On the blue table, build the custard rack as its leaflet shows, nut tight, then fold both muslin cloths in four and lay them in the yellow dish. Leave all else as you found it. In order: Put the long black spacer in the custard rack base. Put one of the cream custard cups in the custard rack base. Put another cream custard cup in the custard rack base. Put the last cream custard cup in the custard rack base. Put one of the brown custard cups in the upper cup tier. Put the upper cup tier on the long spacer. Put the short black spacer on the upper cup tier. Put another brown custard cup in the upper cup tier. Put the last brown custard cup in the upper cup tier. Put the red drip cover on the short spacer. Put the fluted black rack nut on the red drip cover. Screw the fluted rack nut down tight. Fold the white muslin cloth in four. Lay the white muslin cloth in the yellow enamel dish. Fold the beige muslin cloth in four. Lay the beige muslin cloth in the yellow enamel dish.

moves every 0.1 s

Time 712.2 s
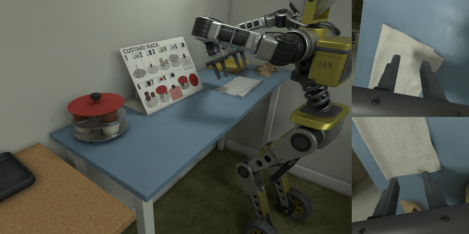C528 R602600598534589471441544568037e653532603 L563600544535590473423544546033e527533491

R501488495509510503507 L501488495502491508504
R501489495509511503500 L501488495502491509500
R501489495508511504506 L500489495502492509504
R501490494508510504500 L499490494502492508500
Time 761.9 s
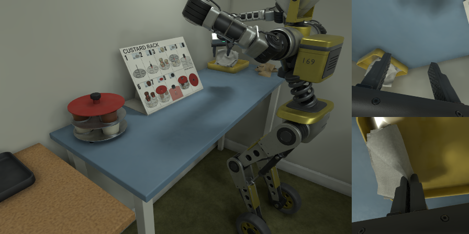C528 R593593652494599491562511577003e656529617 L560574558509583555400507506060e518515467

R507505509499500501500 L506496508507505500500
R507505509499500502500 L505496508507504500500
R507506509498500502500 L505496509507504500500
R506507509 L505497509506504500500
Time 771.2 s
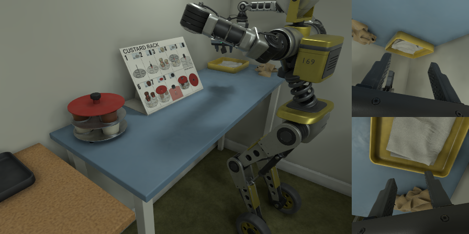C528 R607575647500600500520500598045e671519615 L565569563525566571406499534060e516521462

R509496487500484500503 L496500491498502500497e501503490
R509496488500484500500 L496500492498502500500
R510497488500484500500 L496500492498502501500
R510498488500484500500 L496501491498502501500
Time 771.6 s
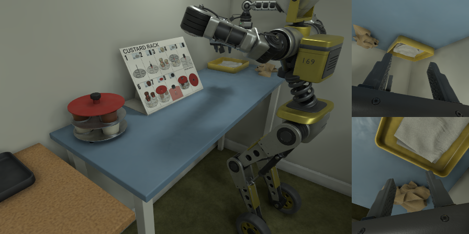C528 R611573642500600500495500600048e677519614 L563569559527568568407500537057e516523458

R510498488500483500503 L496500492498502501500
R512498486499483500500 L496501492498502501500
R514498484499484500500 L496500492498502501500
R515499483500484500500 L496500491498502501500
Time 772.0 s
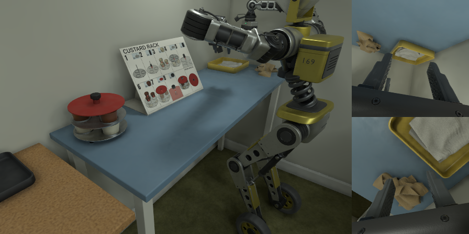C528 R617572635499600500470500595051e685520613 L561569555528570565408499540057e516525454

R516500482500484500500 L496500491499502501500
R517501482500484499500 L496501491498502500500
R518501482500484499500 L496501492498502500500
R517502482500484500500 L496500492498502501500
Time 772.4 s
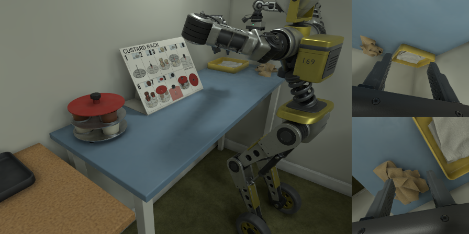C528 R623573628500600500450500587051e693523612 L559570552529572563410500543057e516528450

R517502482499483500503e520505494 L496500491498502501500
R518502482499483500500 L496500492498502501500
R517502482500484500500 L496501492498502501500
R517502483500484500500 L496501492498502501500
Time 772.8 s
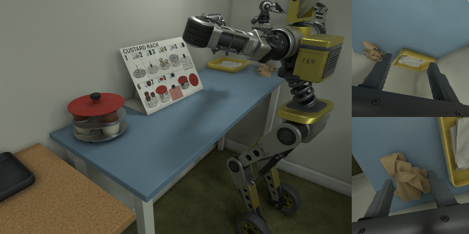C528 R632574619499600500427499569054e702527609 L557570547530575559411500546057e517530447

R517501483500484499500 L496500491498502501497
R515501484499486499500 L496500492
R513501486499488500500 L496500494499501500500
R510501490500490500500 L497501495499501500500
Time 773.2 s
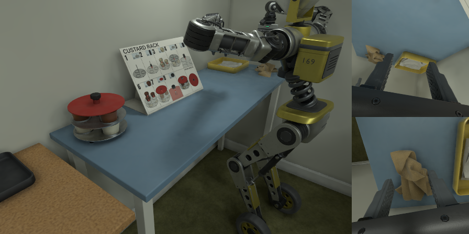C528 R638574612500600500415500552054e708531607 L556570544531576557412500548054e517532444

R507501493500493500500 L498500497499501501500
R504501496 L499500498
hold
hold
hold
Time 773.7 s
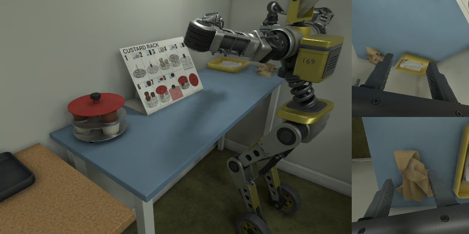C528 R640574611500600500412500548054e710533606 L555570544531577557412499548054e518533443

B496500500
B484500500
B470500500
B465500500
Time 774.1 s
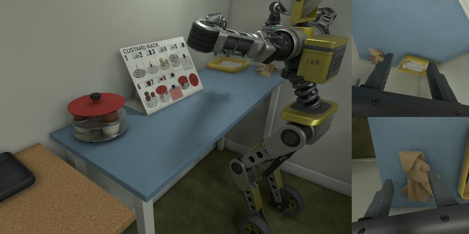C528 R644574606500600500412500548054e715533601 L559570539531577556413500548054e522533439

B472500500
B487500500
hold
hold
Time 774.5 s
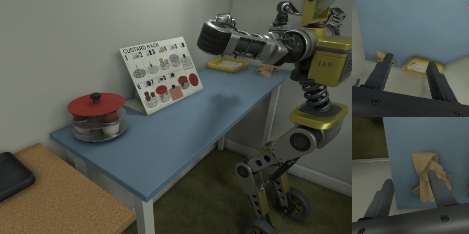C528 R649574600500600500412500548054e720533595 L565570533531577557412499548054e527533433

hold
hold
hold
R500504501500504500500 L497500496499502502500
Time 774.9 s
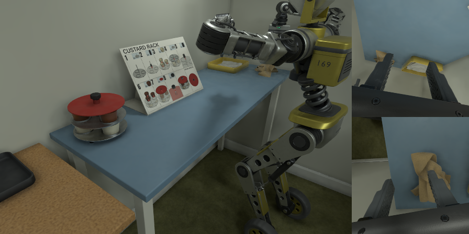C528 R649574600500600500412500548054e719533595 L564570533531577557412499548054e527533433

R500508502500509500497 L493501490497504504500
R500512503500513500500 L490501485496505505500
R499514504500515500500 L488501483495506506500
R499515504500516500500 L488501482495507506500
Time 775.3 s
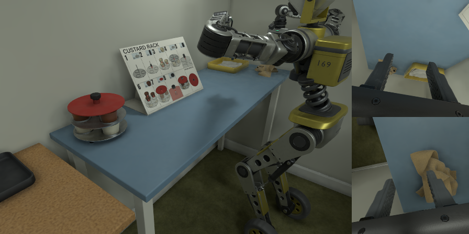C528 R648579602500600500423500563051e720535595 L560570527529582550416496555054e528535430

R500515504500516500500 L487501482494508506500
R500515503500516500500 L487501482494507507500
R500515504500516500496 L488502482495507507500
R499515504500516500500 L487502481495507506500
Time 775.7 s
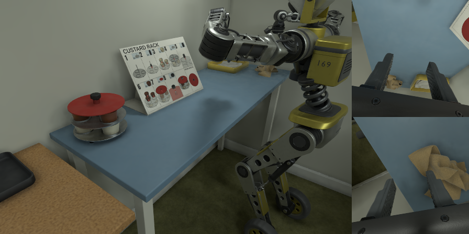C528 R648586603500600500441500580047e720537596 L555571519525588540424493564054e529537427

R499515504500516500500 L487501481494507506500
R499515504500516500500 L487500482494507507500
R500515504500516500497 L487501483495507507500
R500514504500516500500 L487501482495507507500
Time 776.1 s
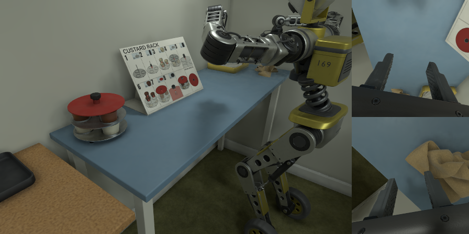C528 R648593605500600500462500593044e720538596 L549571511520593531432491573054e530539425

R500515503500515500500 L487501482494507507500
R499516503501514500500 L486501482494507506500
R500518503500513500500 L486501482495507506500
R499520502500508500500 L488501484495506506500
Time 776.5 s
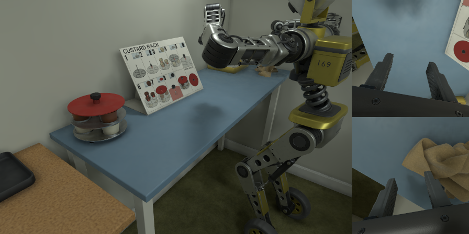C528 R648600607500600500484500599044e719540597 L542572503514597521442491581054e531540423

R500521501 L490500486496505505500
R500517500 L492500490497504504500
R500512499 L495500493498503503500
R500506500 L498500496
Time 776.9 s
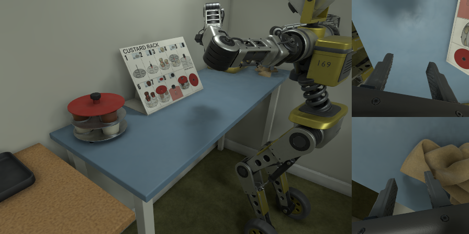C528 R648608607500600500486500599044e718541597 L539572498509598516447491585054e531542422

hold
hold
hold
R500501500
R500504499
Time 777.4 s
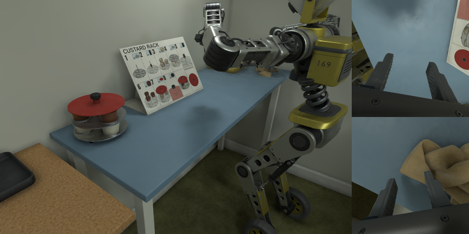C528 R648608607500600500486500599044e718541597 L539572498508598516448491585054e532542421

R500506499
R500505500
R500505500
R500506499
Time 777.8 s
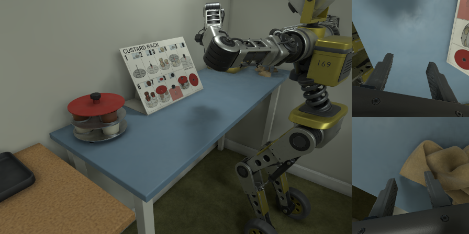C528 R648611606500600500486500599044e718542598 L539572498508598516448491585054e532542421

R500506499
R500505500
R500505500
R500506500
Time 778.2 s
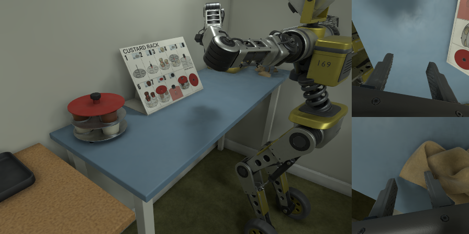C528 R648613606500600500486500599044e718542598 L539572498508598516448491585054e532542421

R500506499
R500505499
R500504500
R500503500
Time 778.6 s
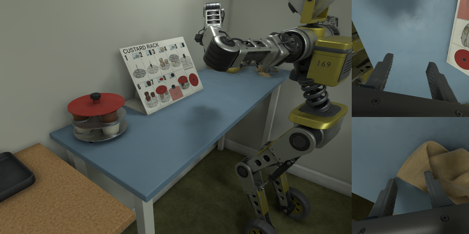C528 R648615606500600500486500599044e717542598 L539572498508598516448491585054e532542421

hold
R500500500
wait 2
R500501500
R500502500
R500503500
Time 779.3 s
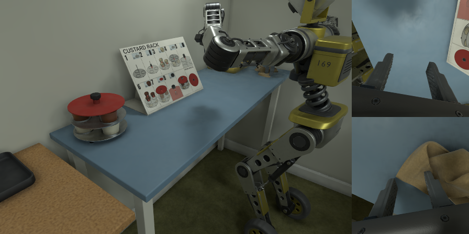C528 R648616606500600500486500599044e717543598 L539572498508598516448491585054e532542421

R500504500
R500504500
R500504500
R500505500
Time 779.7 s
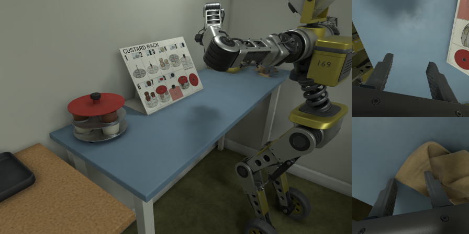C528 R648618606500600500486500599044e717543599 L539572498508598516448491585054e532542421

R500505501
R500504501
R500500500
R500500500500500500497
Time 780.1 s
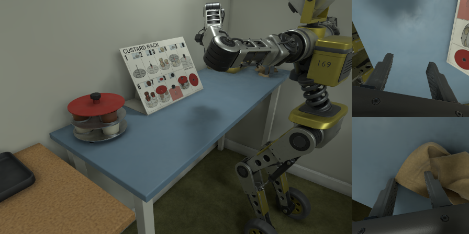C528 R648618606500600500486500599044e717543599 L539572498508598516448491585054e532542421

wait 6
R500501500
R500502500
R500503500
hold
hold
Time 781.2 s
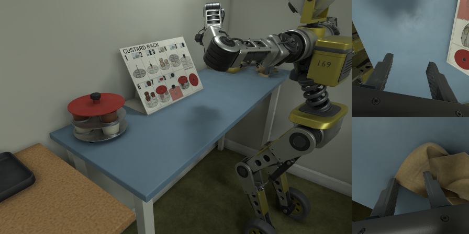C528 R648619606500600501486499599041e717543599 L539572498508598516448491585054e532542421

R501503499499500500497
hold
hold
hold
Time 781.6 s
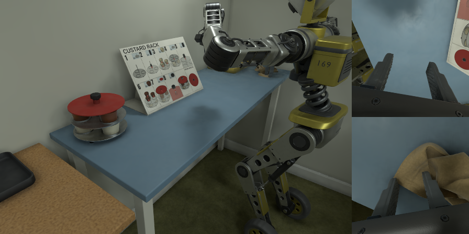C528 R648619607499600501486499599038e717543599 L539572498508598516448491585054e532542421

R501503499499500499497
hold
R501503499499500499497
hold
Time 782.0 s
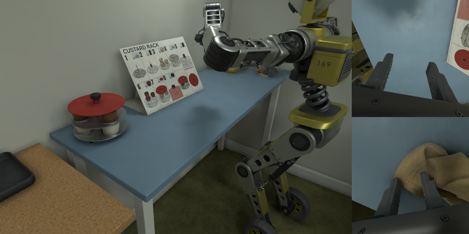C528 R648619607500600501486499599032e717543599 L539572498508598516448491585054e532542421

R501504499499500500497
hold
R501503499499500499497
hold
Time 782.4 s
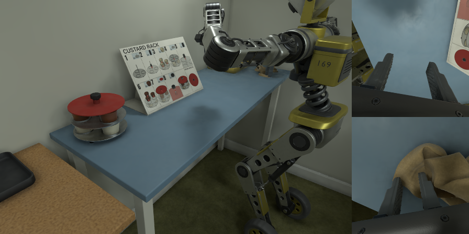C528 R648619607500600501486499599026e717543599 L539572498508598516448491585054e532542421

R501503499499500500497
hold
R501503498499500499497
hold
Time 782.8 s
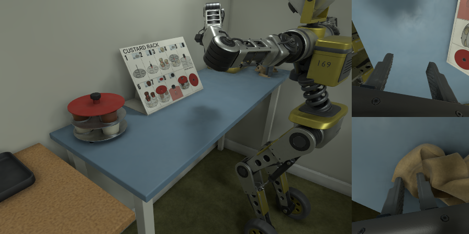C528 R648619607500600501486499599021e717543599 L539572498508598516448491585054e532542421

R501503499499500500497
hold
R501504499499500499497
hold
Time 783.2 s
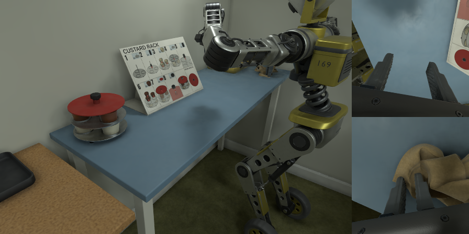C528 R648619607500600501486499599015e717543599 L539572498508598516448491585054e532542421

R501503499499500499496
hold
R501503499499500500497
hold
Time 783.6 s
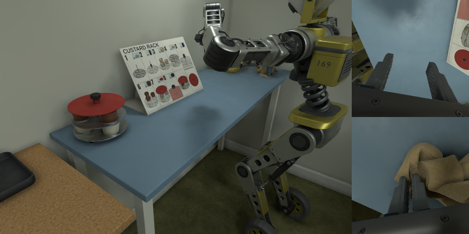C528 R648619607500600500486500599007e717543599 L539572498508598516448491585054e532542421

R501503499500500500497
hold
hold
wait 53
R500499500
